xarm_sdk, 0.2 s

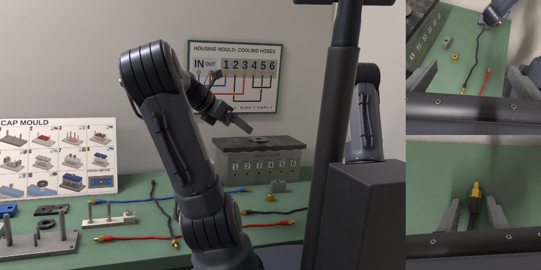R 367 -449 17, 11 -65 -76, -99 -16 0, 40. L 355 39 319, 15 -81 -56, -98 -20 3, 110. Base. Camera -525 389 526, 93 -26 -25, -26 -97 4
right.set_servo_cartesian([367.3, -449.2, 17.1, -180.0, -40.9, -80.7])
right.set_gripper_position(307)
left.set_servo_cartesian([355.3, 38.6, 318.7, 177.1, -55.6, -76.2])
left.set_gripper_position(850)
base.move(0.0, 0.0, 0.0)

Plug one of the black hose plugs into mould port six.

right.set_servo_cartesian([366.7, -449.4, 16.4, -180.0, -40.8, -80.7])
right.set_gripper_position(0)
left.set_servo_cartesian([355.3, 38.6, 318.7, 177.2, -55.6, -76.3])
base.move(0.1, -0.2, 0.0)
